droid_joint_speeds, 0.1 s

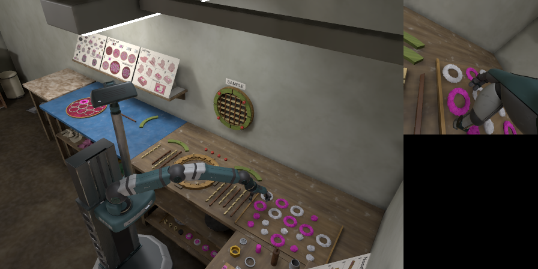R joints -43 66 41 37 0, 621 551 67, -1 -1 -100, 73 69 -1, 80, tips 15 -1 124, 24 95 125, 6 95 125. Torso joints 514. Base. Camera 1077 -565 1393, -50 64 -59, 79 61 -1

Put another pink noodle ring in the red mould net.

[0.01, 0.07, -0.10, 0.03, 0.00, 0.16, 0.000, 0.000, 0.000, 0.000, 0.000, 0.000, 0.000, 0.000, 0.000, 0.000, 0.000, 0.000, 0.00]
